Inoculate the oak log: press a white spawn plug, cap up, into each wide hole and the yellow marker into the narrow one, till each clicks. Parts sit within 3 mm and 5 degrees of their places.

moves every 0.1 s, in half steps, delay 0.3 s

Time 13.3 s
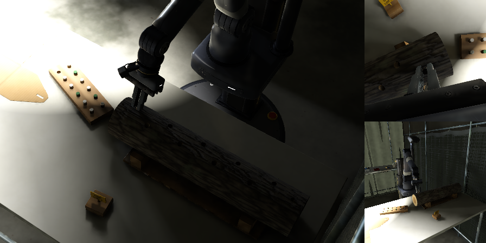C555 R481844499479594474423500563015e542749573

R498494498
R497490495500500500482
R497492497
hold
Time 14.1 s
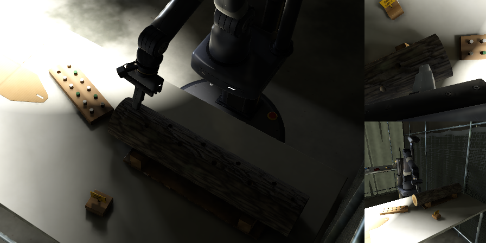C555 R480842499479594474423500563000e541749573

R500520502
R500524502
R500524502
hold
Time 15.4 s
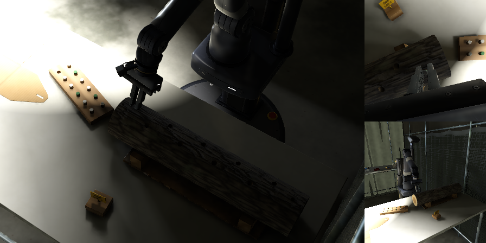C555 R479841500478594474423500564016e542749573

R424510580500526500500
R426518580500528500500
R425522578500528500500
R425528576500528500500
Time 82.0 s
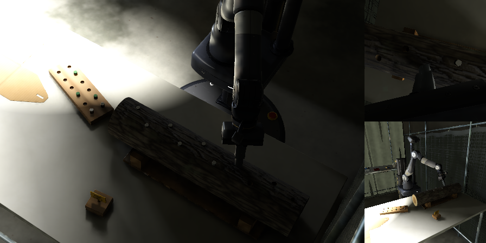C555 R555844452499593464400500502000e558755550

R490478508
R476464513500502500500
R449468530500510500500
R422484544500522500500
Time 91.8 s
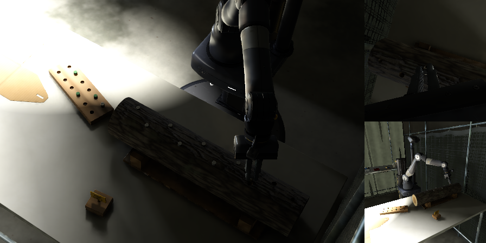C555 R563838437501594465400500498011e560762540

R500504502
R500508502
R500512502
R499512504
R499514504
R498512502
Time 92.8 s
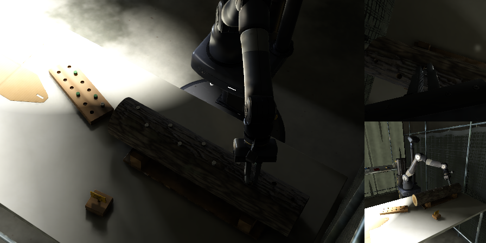C555 R563842437501594465400500498011e560763539

R498498502
R498498500
R499492496
R499488494
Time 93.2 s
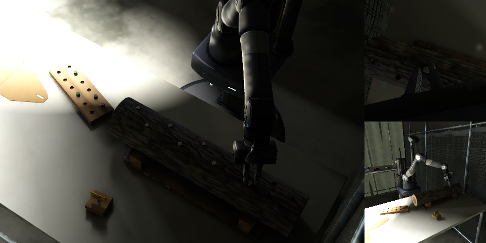C555 R563844437501594466400500498018e560763538

hold
hold
R498498502500500500482
hold
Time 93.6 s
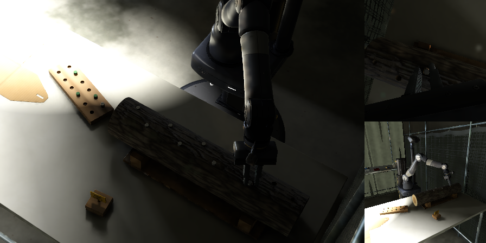C555 R563843436501594466400500498018e560764538

hold
R500498502
hold
R500506502
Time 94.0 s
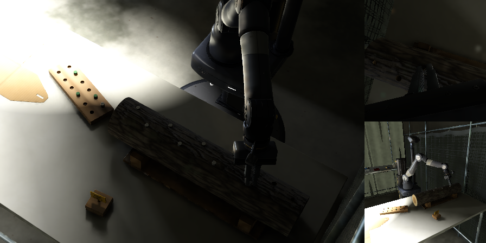C555 R562843436501594466400500498005e560764538

R498514502
R498518502
R499520504
R499526504
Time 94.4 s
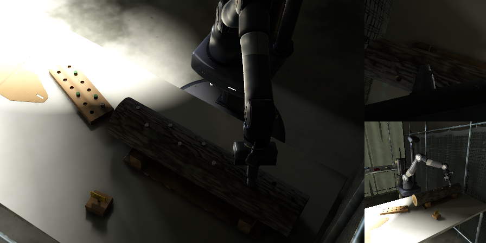C555 R563844436501594466400500498000e560764537

R498528502
R498530502
hold
hold
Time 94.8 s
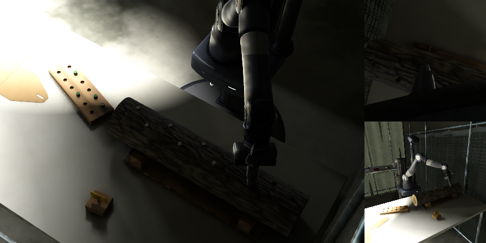C555 R563844436501593465400500498000e560764537

R498514502
R497498505504500499524
R490480510502500500500
R479464517
R455468537
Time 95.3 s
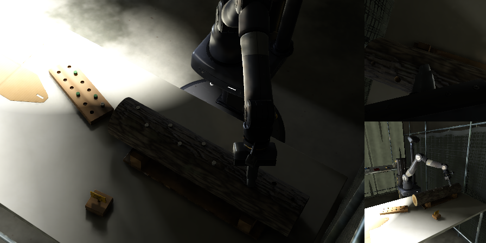C555 R563844436501594465400500498000e560764537

R430484554500502500500
R414494566500512500500
R413498568500522500500
R409500569500526500500
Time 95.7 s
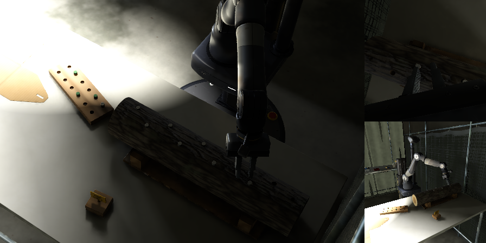C555 R555839441501594466400500498024e558761542

R409500569500526500500
R411500569500526502500
R409500569500528502500
R409500569500528500500
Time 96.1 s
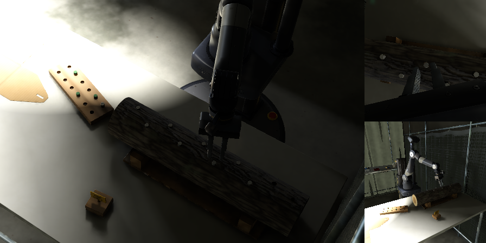C555 R536839457496594466401501514024e553754554

R407500570500526500500
R409500569502526500500
R409500569502526502500
R411500569500526502500
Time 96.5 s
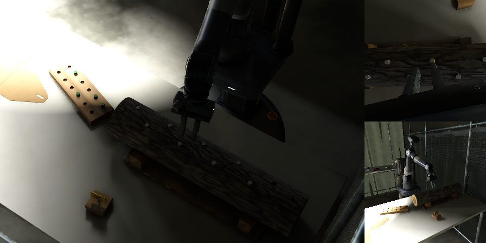C555 R516839472489594467406501534024e549750564

R411500569500526500500
R408498567500528500500
R410500567500526502500
R411500569500526502500
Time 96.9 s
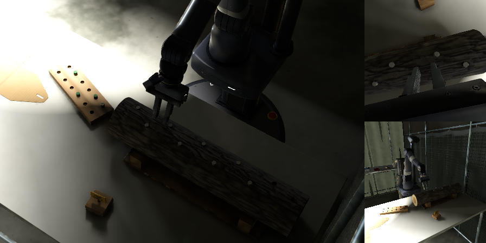C555 R496839488483594470415501552024e546748571

R411500571502526500500
R411500569502526500500
R408504567500528502500
R417514561500526502500
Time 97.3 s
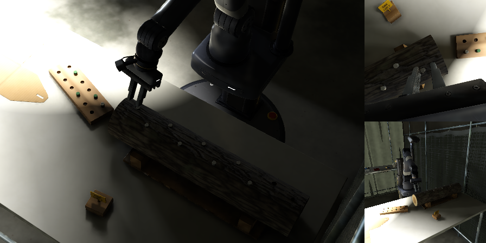C555 R477839503477594474427501568024e543748575

R428530555500522502500
R442562545500516500500
R458590532500508500500
R475600518
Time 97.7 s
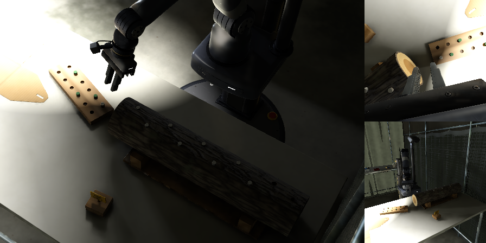C555 R458841518473594480442500581024e537749576

R488594509
R495570505
R499546504
R500520502
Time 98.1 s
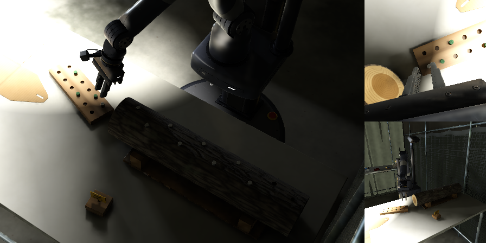C555 R450861524472594481446501584024e526754572

hold
hold
hold
hold
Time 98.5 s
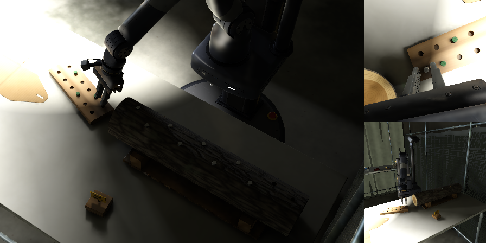C555 R450870524471594481446500584024e520757569

R502500500
hold
R502500500
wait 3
R500504502
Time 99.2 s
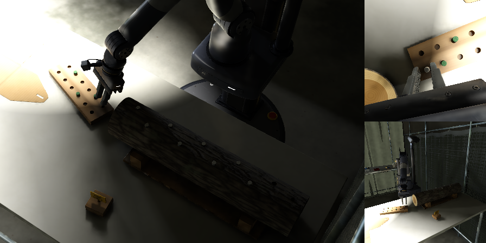C555 R450870524471594481446500584024e520757569

R502510502
R502518502
R500522502
R500518502
R500512500
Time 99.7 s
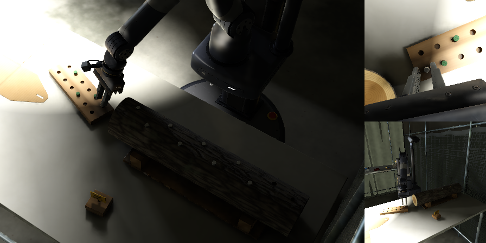C555 R450871524471594481446500584024e520757569

hold
R500502500
R500500502500500500476
hold
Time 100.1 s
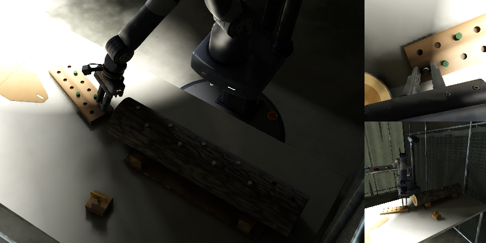C555 R450875524472594481446500584024e517759567

hold
hold
hold
hold
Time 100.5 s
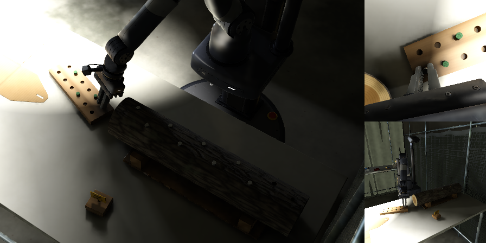C555 R450875524472594481446500584012e517759567

R500496500
R500482500
R502464502
R504438501
R504412499
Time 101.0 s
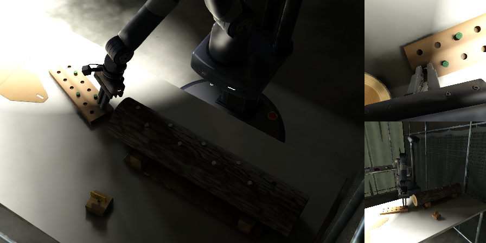C555 R450875524472594481446500584011e517759567

R509396496500494500500
R515390493500486500500
R526396486500480500500
R538408477500478500500
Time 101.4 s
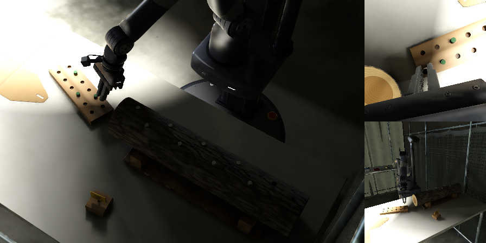C555 R451862524471594481446500584011e524755571

R552438466500478500500
R564468457500480500500
R581488447500478500500
R592496443500476500500
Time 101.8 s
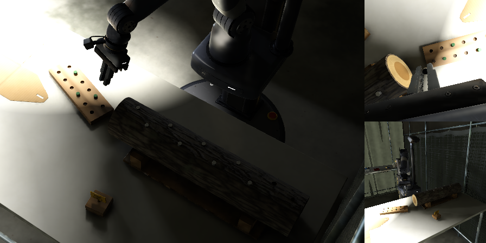C555 R456839521474594478435500576011e535749578

R594498442500476498500
R593498440500476498500
R595500440500476498500
R595500440498474498500
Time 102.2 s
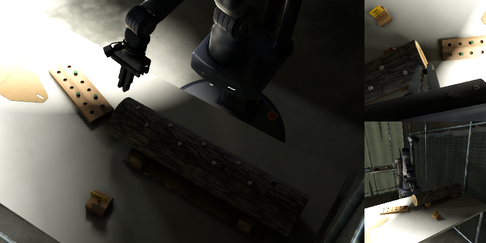C555 R473835509477594474423499564011e543747579

R595498440498474498500
R595498438500476500500
R593498440500476500500
R595498440500474498500
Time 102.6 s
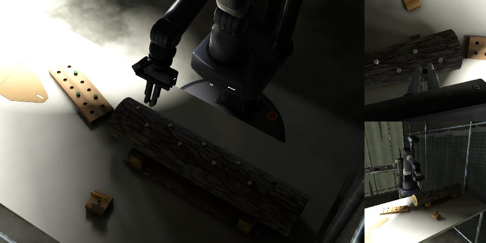C555 R493835495483594470413500549011e548747577

R595498440500476498500
R595498440500476498500
R593498440498476498500
R593498440498474500500
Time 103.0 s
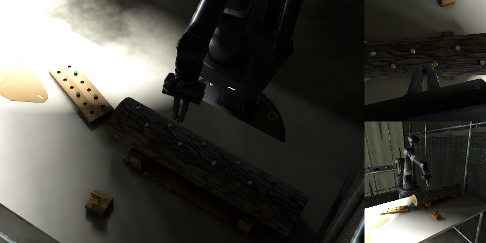C555 R514834481489594468405500531011e551747573

R593498440500476500500
R593498440500476498500
R594498442500476498500
R594498442498476498500
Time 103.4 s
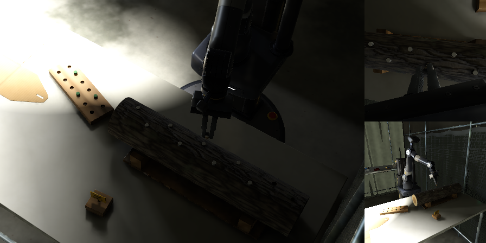C555 R535834467495594466401499513011e553749565

R595502440498478498500
R590506443500482500500
R586510446500490500500
R579512450
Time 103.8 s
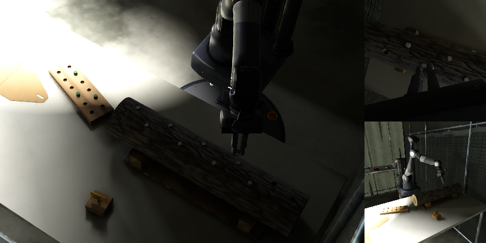C555 R556834453502594466400500495011e558754554

R559512462
R534506478
R515502493
hold
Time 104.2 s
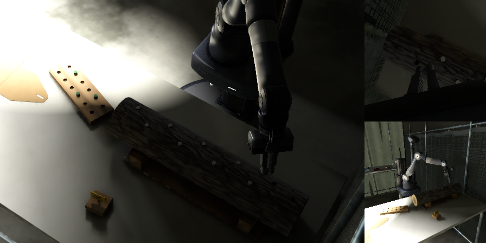C555 R576837440504594467401500487011e564761542

hold
hold
hold
hold
